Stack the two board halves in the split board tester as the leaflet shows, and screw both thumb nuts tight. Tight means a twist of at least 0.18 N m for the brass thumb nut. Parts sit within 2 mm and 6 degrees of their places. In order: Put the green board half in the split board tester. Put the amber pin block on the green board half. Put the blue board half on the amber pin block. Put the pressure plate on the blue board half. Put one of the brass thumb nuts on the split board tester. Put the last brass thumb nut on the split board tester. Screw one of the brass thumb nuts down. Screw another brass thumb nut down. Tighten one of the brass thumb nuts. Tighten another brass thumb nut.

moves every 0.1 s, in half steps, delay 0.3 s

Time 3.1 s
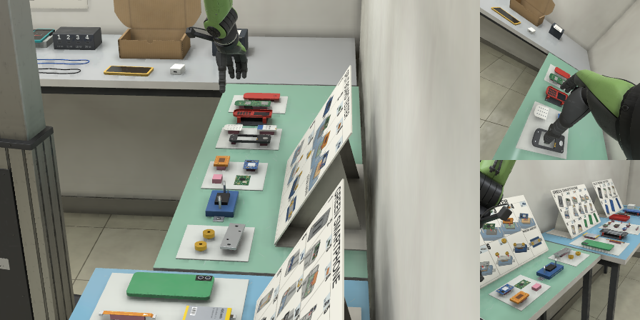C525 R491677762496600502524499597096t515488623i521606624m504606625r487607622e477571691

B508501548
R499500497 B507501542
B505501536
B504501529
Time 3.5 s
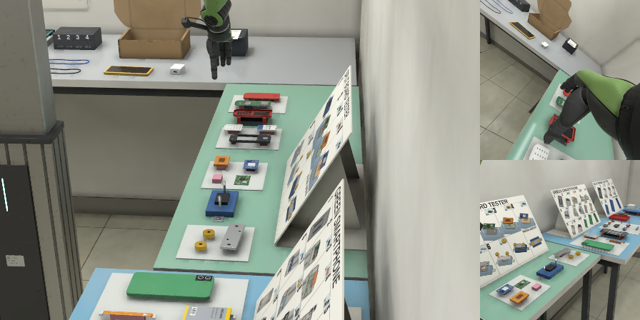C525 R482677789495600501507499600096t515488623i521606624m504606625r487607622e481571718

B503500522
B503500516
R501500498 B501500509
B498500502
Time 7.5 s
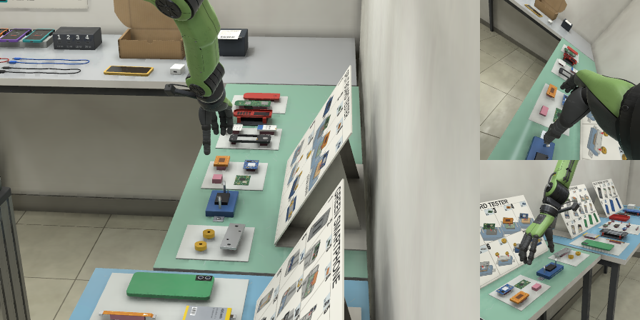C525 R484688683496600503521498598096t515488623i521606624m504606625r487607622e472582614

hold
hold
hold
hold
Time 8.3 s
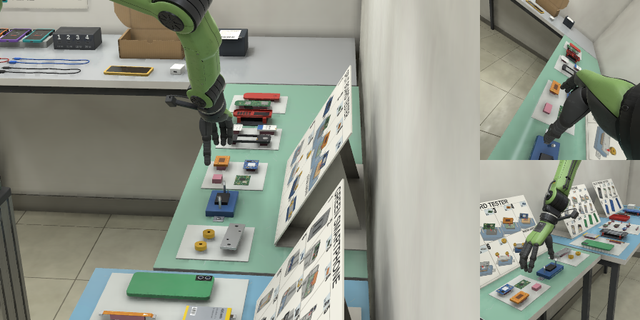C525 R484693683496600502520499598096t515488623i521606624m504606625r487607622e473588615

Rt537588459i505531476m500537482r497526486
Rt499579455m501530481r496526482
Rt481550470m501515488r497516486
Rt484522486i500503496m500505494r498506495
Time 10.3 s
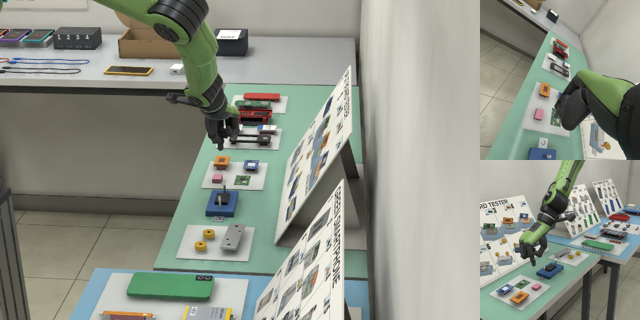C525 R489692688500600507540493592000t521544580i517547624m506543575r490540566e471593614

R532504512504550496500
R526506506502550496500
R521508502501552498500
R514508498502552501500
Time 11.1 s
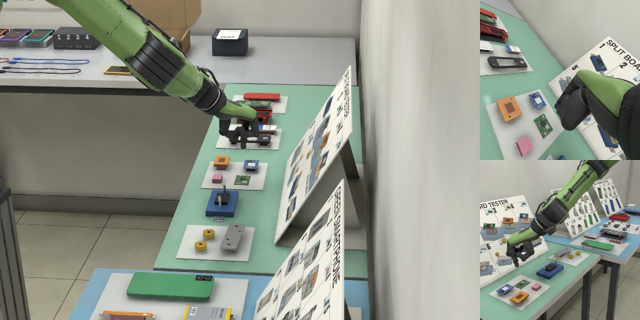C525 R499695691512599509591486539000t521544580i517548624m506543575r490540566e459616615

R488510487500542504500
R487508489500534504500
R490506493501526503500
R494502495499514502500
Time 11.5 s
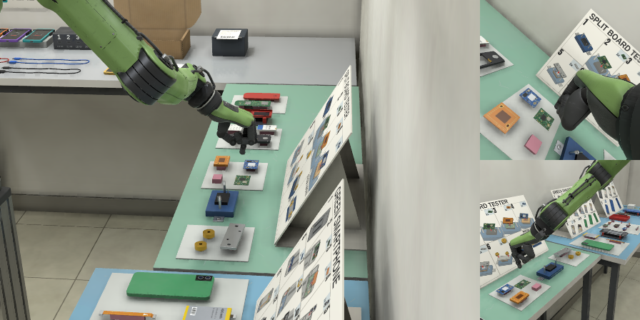C525 R497697688510599505599490503000t521544580i517548624m506543575r490540566e453625620

hold
R500500500
hold
R499502502
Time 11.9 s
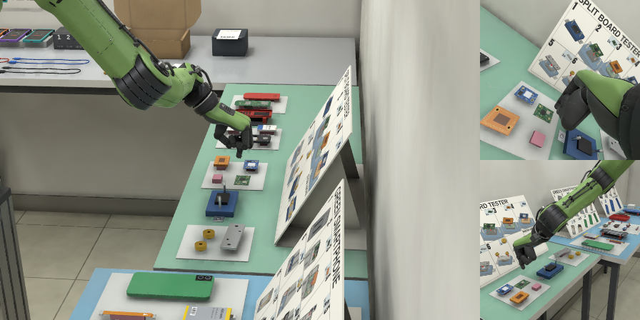C525 R495698687509600503599491488000t521544580i517548624m506543575r490540566e451629623

R501512503501500503500
R504524502
R506536501502500505500
R508544502502500505500
R506544501502500505500
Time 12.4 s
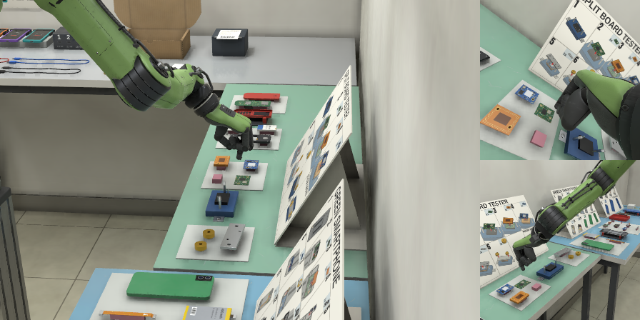C525 R495700687508600504599493488000t521544580i517548624m506543575r490540566e450629624

R504536502500500504500
R500528500500500504500
R500520500
R501514498
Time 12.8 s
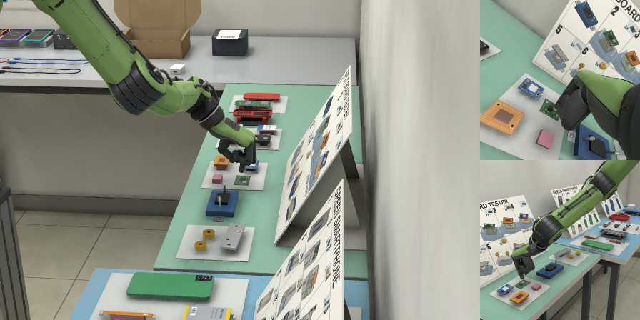C525 R496709688503600504599497488000t521544580i517548624m506543575r490540566e447633627

R500508500500500500500
R500504500
hold
R500506500
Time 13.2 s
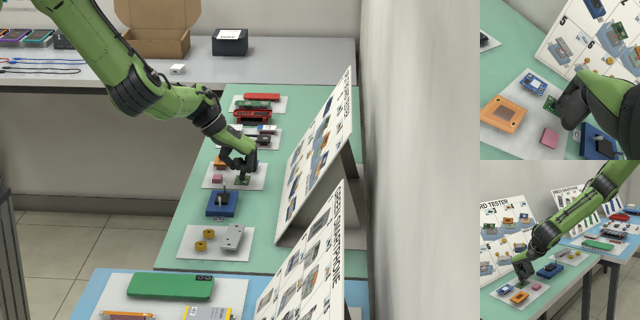C525 R496713687501600504599499488000t521544580i517547624m506543575r490540566e446635630

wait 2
R500504500i500502501
R500502500
R504502500
R512502499
R517502497501500498500i499502501
R520502496499500497500i499502501
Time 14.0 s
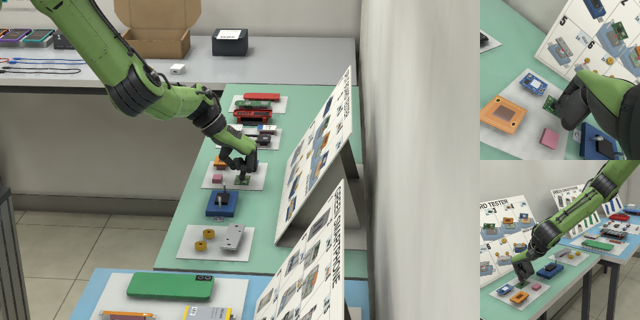C525 R496713688502600505599499488000t521544580i517547624m506543575r490540566e446635630

R521500495i499503501
R518498496i499504501
R510490498499500497500
R500478500500500496500i499504501
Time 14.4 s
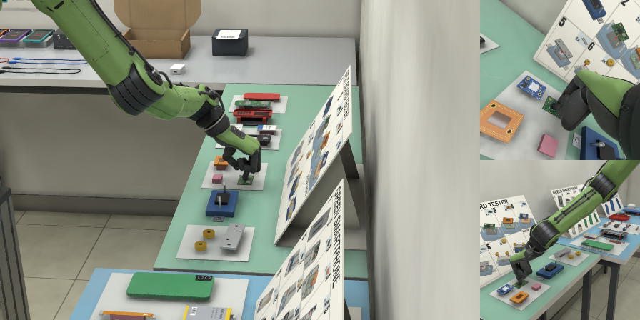C525 R499713687503600505599498488000t521544580i518546624m506543575r490540566e447634631

R485468499i500502501
R471466499
R468468502i500501500
R471474504i500499500
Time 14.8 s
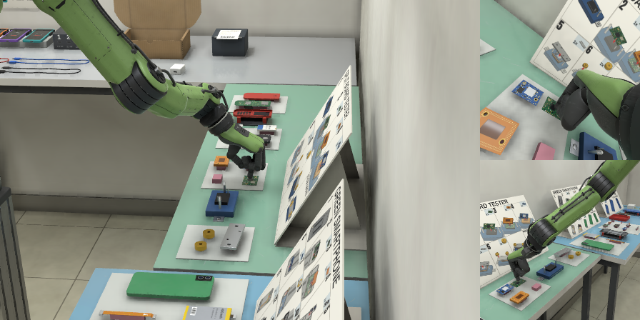C525 R502711687505600504599496488000t521544580i517547624m506543575r490540566e448633630

R483488503
hold
hold
R500500500500500500500
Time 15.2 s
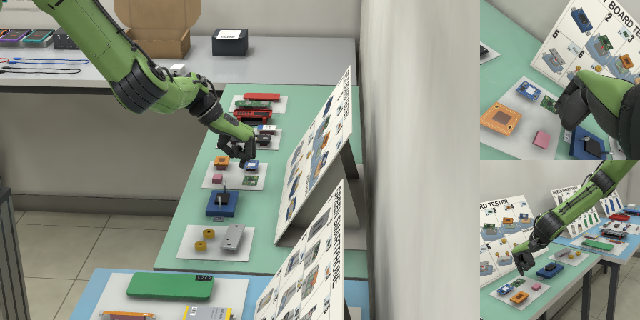C525 R496704687506600504599495488000t521544580i517548625m506543575r490540566e449631626

hold
Rt500500508i499509502
Rt498492529i497527504
Rt496467542i498545502
Rt495449533i499547497
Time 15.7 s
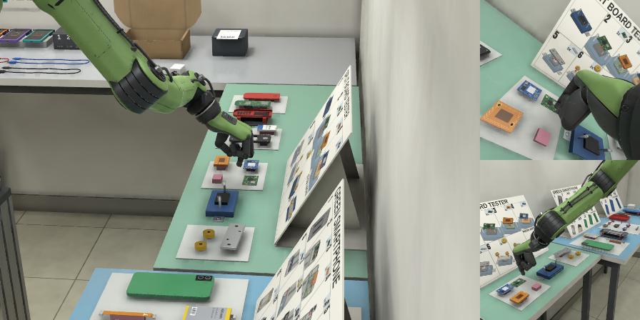C525 R495704687506600504599495488000t521544580i517548625m506543575r490540566e449631625

Rt497454515i501532495
Rt498472501
Rt499489498i500505498
hold
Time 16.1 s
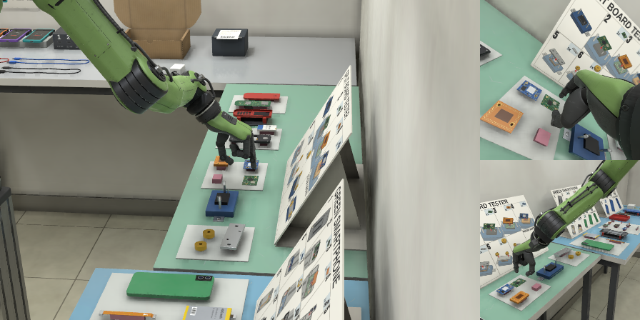C525 R495704687506600504599495488036t517516623i515591628m506543575r490540566e449631625

R500500500t500507501i500496501
R510504498500502500500t500515501i500488502
R521508497t500515499i500482497
R526508497499502497500t500511494i500486495
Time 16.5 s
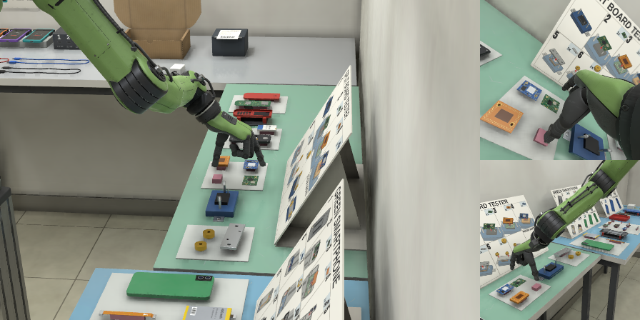C525 R495704687506600504599495488071t515489623i515605624m506543575r490540566e449631625

R524506496t500511487i500488486
Rt501510484i501489485
R504500497t501511488i501490489
Rt500504497i500498499m500500499
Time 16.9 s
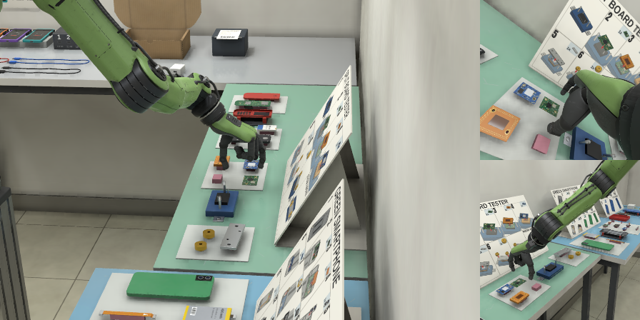C525 R499705687506600504599494486045t515505623i515587622m506543575r490540566e449631627

R500500500t500512496i501491496m500500497r500501498
R501502503t500503498i500497498m500501500r500501500
R504514504501500503500t501511496i502489495m500500499r500500498
R506526505t500497500i499503501m500500502r500500501
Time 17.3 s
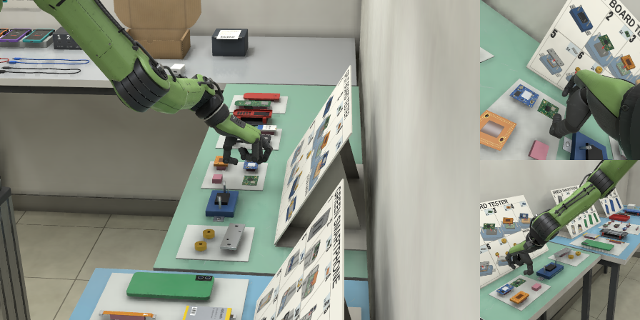C525 R500706686507600504599494486027t516518608i516575609m506543574r490540566e449631627

R508536506500500504500
R508538506502500505500i499506502m500500501
R503536504502500505500
R502528501
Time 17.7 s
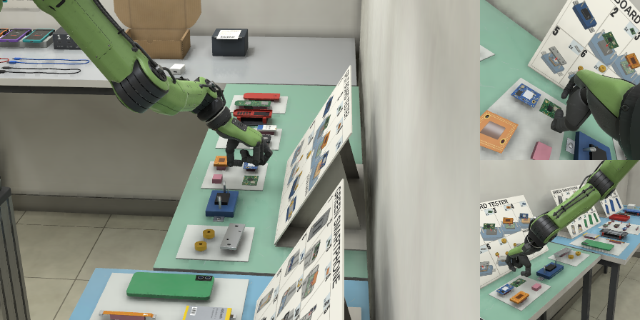C525 R501708687506600504599495486015t516526605i517568605m506544573r490540565e448633630

R501518498501500503500
R501512498
R501508498
R500508500499500502500
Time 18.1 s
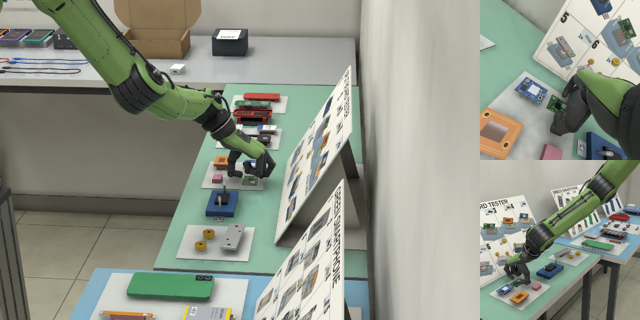C525 R502717688502600505599499486023t516521606i516573607m506544574r490541566e446635635

hold
Ri500501502
hold
hold
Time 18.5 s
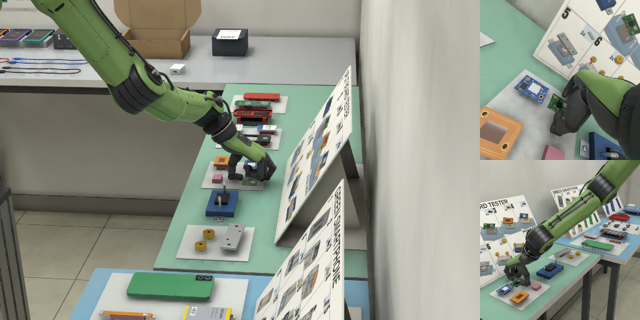C525 R502718688501600505599500486023t516520606i517573606m506544574r490541566e446636636

Rt501505501i500496502
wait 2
Rt500501500
Rt500500499i500498500m500500499r500500499
R498506499m500500497r500500497
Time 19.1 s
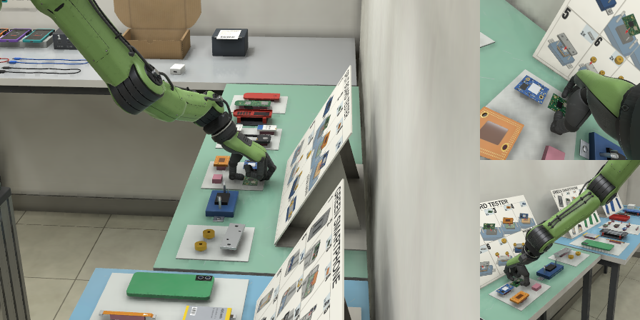C525 R502718688501600505599500486019t516523606i517570607m506544574r490541566e446636636

R498504499t500502499i500497500
R498502499500500500500m500500497r500500497
R498500499m500500497r500500497
R498500499
R498498499m500500497r500501498
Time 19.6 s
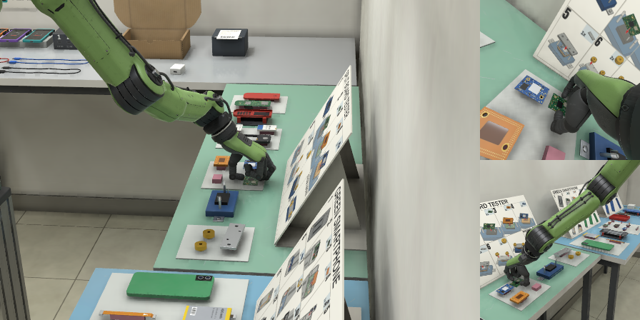C525 R502718688501600505599500486019t516523606i517570607m506544572r490541563e446636636

hold
R500494500
R500490500499500497500
R500486500
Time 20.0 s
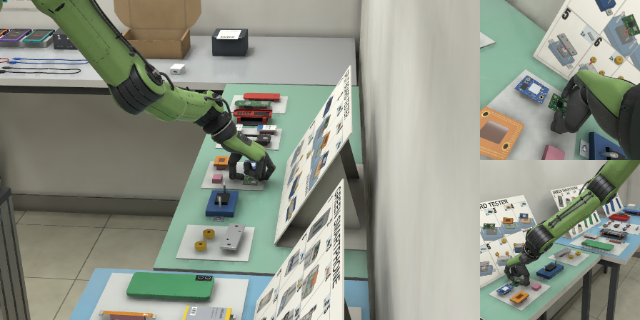C525 R502718688501600505599500486018t516523606i517570607m506544569r490541561e446636635

R498480499499500497500
R497474501500500496500
R499470502500500496500
R500472500498500495500
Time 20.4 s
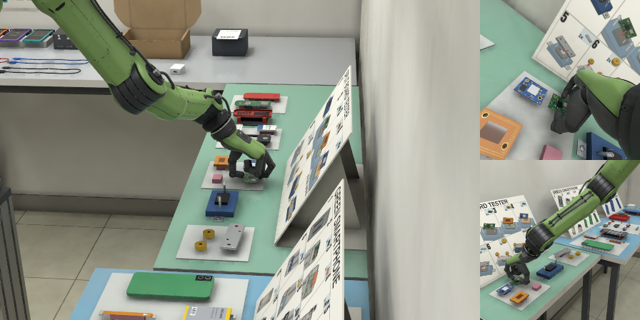C525 R502716688502600504599499486018t516524606i517570608m506544567r490542560e446635634

R498476499
R498484499
hold
hold
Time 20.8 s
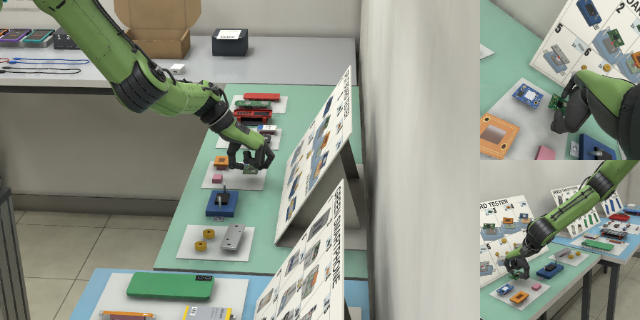C525 R502710688505600504599495486018t516524606i517570608m506544567r490542560e448633631

hold
R495492493501500498500
R488486483
R482484469499500497500
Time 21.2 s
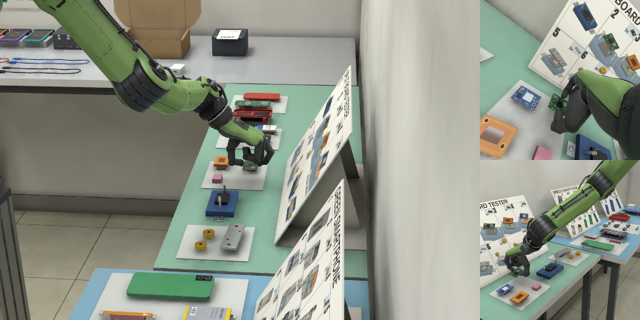C525 R502708688506600504599494486018t516524606i517570608m506544567r490542560e449632630

R475486456499500497500
R470492445
R465498436
R461500431
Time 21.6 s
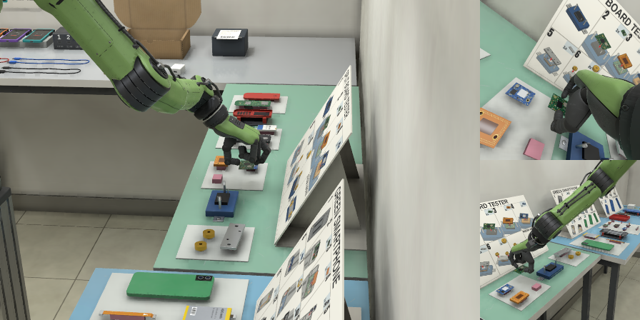C525 R499705683508600504599492486018t517524606i517570608m506544567r490542560e450630625

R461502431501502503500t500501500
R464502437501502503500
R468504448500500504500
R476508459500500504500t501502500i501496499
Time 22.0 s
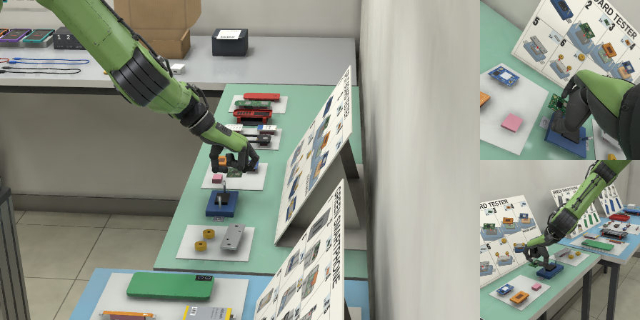C525 R492704669509600504599492486018t516524606i517570608m506544567r490542560e451623612

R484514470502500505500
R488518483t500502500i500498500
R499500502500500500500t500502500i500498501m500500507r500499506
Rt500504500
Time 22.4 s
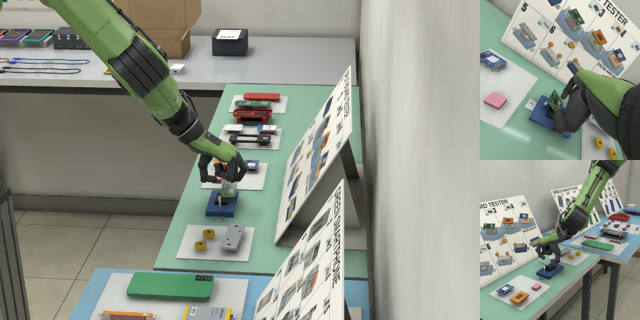C525 R487705659506600504599494486016t517524606i517568607m506544567r490542560e452616604

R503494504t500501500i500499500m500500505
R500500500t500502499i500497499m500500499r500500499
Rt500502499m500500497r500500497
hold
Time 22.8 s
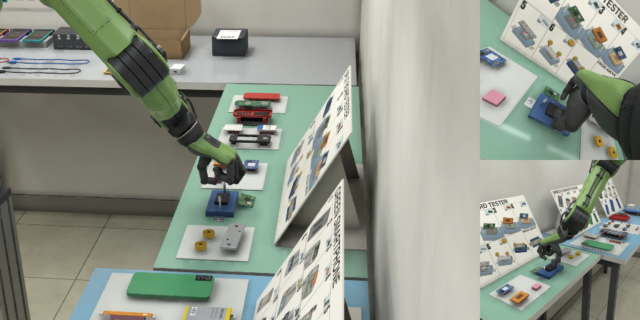C525 R486706658506600505599495486011t517528606i518565608m506543573r490541565e452615603

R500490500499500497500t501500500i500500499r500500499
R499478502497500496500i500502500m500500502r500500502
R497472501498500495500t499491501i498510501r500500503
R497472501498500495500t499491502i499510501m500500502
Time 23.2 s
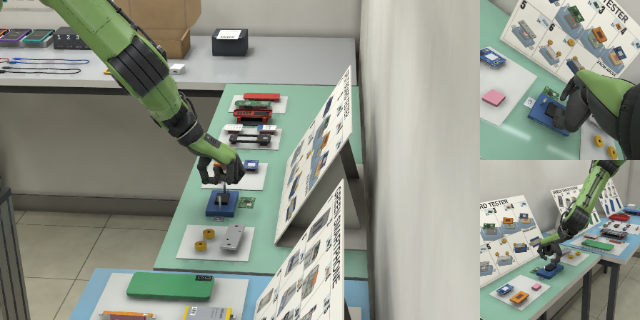C525 R486705658506600505599495486008t517530606i518563607m506543571r490541563e452615603

R498480499m500500502
Rt500497500
hold
hold
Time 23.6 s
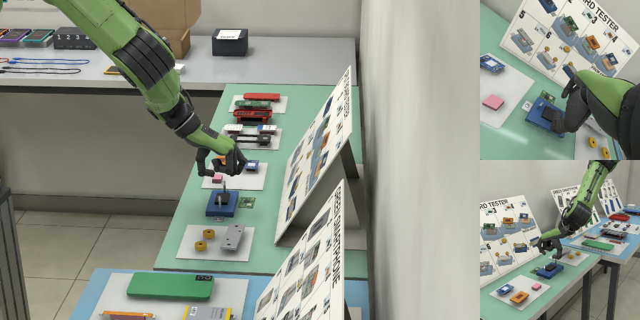C525 R486700658509600504599491486021t517522607i517572608m506543573r490541565e455611603

hold
Rt507504502i499505503m500500503
Rt530519503i500522509m499503520r500498510
Rt546539494i503548504m497538548r498514540
Rt543556479i505559488m498591537r494560553
Rt517561467i508541485m499600508r493602521
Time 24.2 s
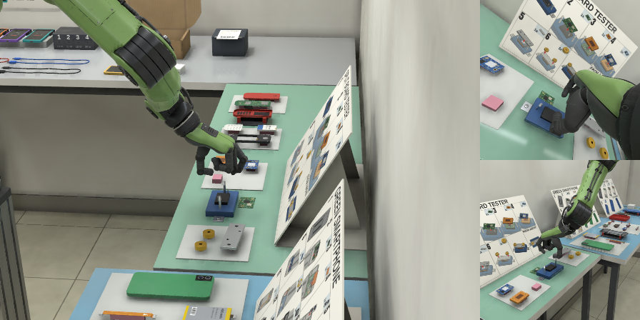C525 R486699658509599503599491486023t518521607i517574608m506543575r490541566e455611603

Rt494548469i508519488m501568483r494590490
Rt492526480i506508493m501519489r498548476
Rt493509494i501499502m500502498
Rt498491508i493473520m499475513r501488509
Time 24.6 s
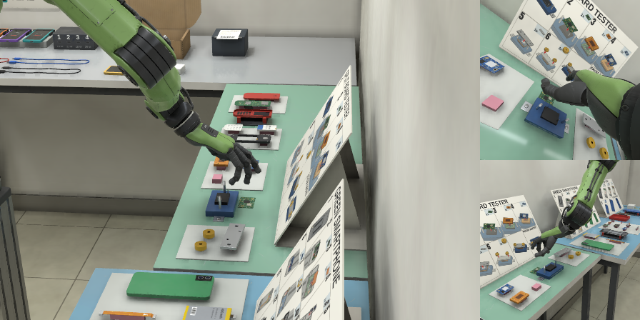C525 R486699658509599503599491486039t572576591i521635605m503624622r485597622e455611603

Rt490475515i490439529m500425508r503440521
Rt479462513i493418519m501407477r506404495
Rt467456499i498435504m502430453r507416461
Rt471466493i500468497m501472462r503457452
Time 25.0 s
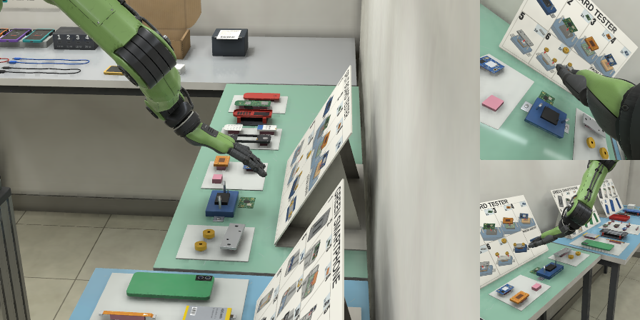C525 R486699658509599503599491486022t561600576i524634607m504640614r483641601e455611603

Rt482480493r501491469
Rt493493498i500501501
Rt497497498i501496499m501499498r500500495
R511502501t498498499
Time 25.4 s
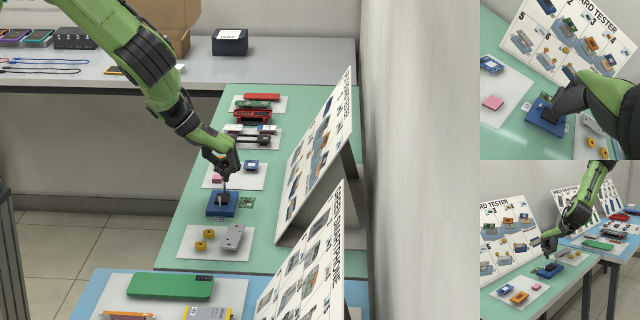C525 R486699658509599503599491486000t530553584i517552625m505545581r490541579e455611603

R525508504499500497500m501500495
R539514506499498497500i500497499m500500496
R550520507499498497500
R548526506
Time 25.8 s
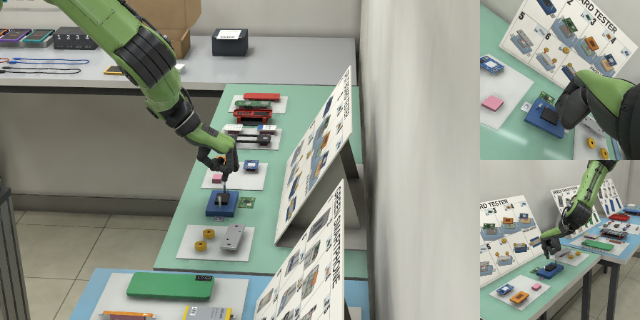C525 R487699658510599503599491486000t522545580i517549625m506543578r490540567e456611603

R536528505502500501500
R519530503501500503500
R509532500500500504500i500501500
R504532500500500504500
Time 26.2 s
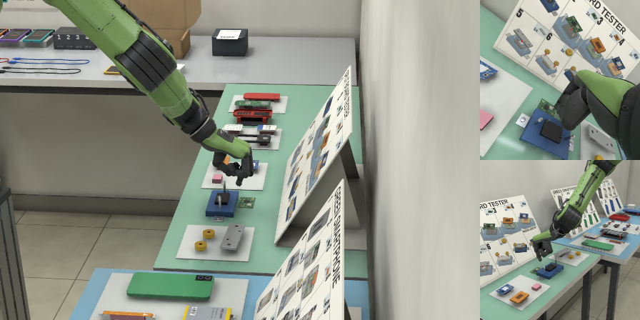C525 R496704659511599503599489487000t521545580i517547624m506543574r490540567e455615607

R502528501500500504500i500500501
R502518501501500503500i500499500
R500508500i500499500
R500504500i500501500
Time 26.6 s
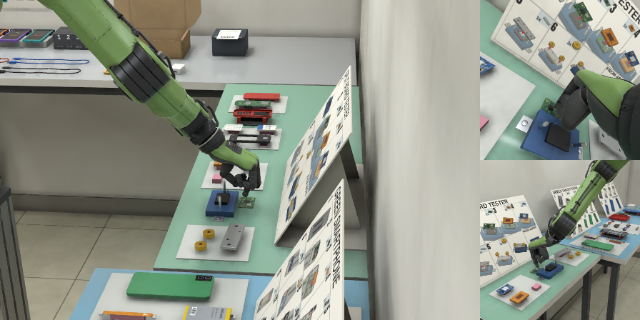C525 R499711659508600503599492487000t521545580i517547624m506543574r490540567e452620609

R498504499i500502501
hold
R500502500500500500500
Ri499502501
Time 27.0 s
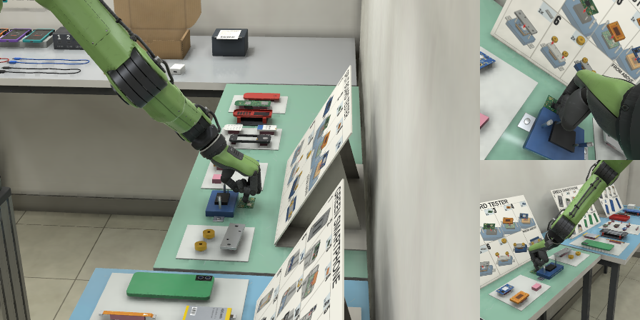C525 R499714660507600503599494487000t521544580i518546624m506543574r490540567e450622610

hold
hold
R503502504
R508502511i499504501
R511502519
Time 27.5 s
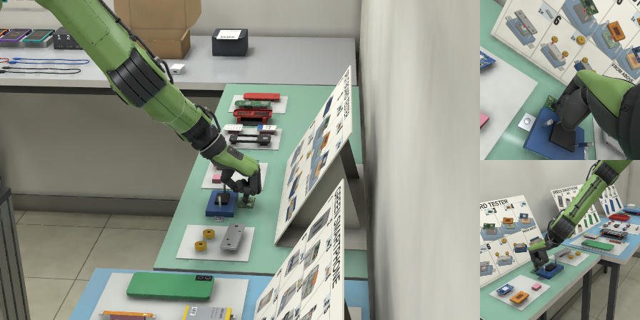C525 R499714660507600504599494487000t521544580i517546624m506543574r490540567e450622610

R513502522500500500500
R514502525
R517502524500500500500i499505502
R516502521
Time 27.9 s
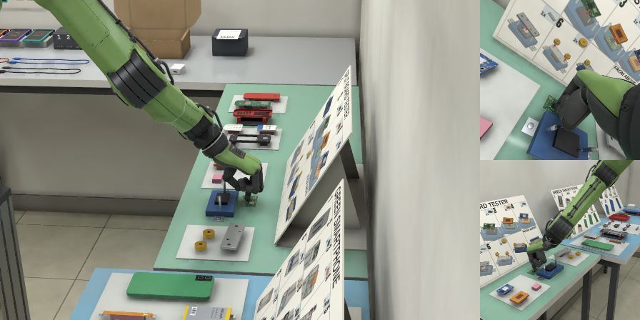C525 R500714662507600504599493487000t521544580i517546624m506543574r490540567e450624612

R514502521500500500500
R509504513
Ri499503501
hold
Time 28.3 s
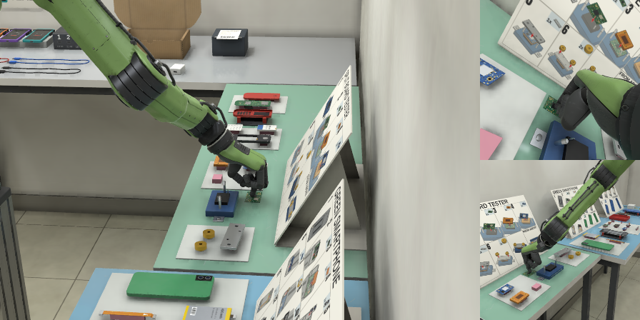C525 R503714667508600504599493487000t521544580i517547624m506543574r490540567e450626616

R503504499i499503501
Ri499504501
R503496499e499494502
R503482499e499480502
R502464501i500502501e500464500
R500454500i500501500e501456498
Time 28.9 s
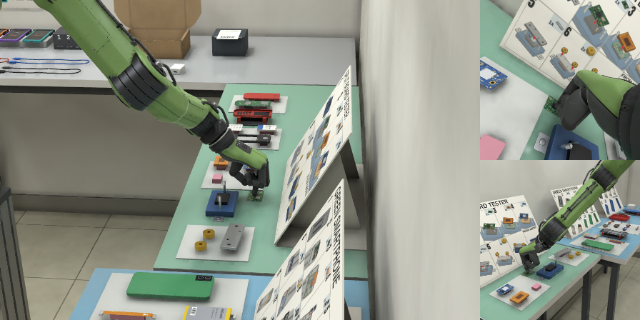C525 R504714668508600504599493487000t521544580i517547624m506543574r490540567e450627618

R498456499i500499500e500456500
R499468497e500468500
R500486500
hold
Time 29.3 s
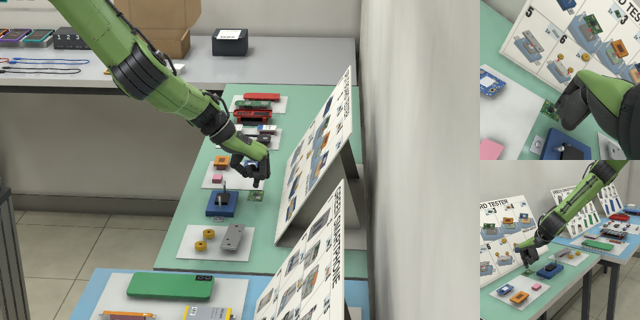C525 R504708668508600504599493487000t521544580i517549625m506543574r490540567e450620618

hold
hold
hold
Rt500500502i500503501
